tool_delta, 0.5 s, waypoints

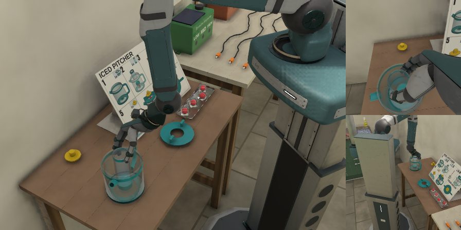R -158 813 754, -35 74 -57, -55 33 77, 51, tips 14 12 124, 21 77 125, 5 79 125. Base. Camera 974, 0 65 76, 100 0 0

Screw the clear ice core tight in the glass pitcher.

R500498501500502500515t501494500i500510500m500509500
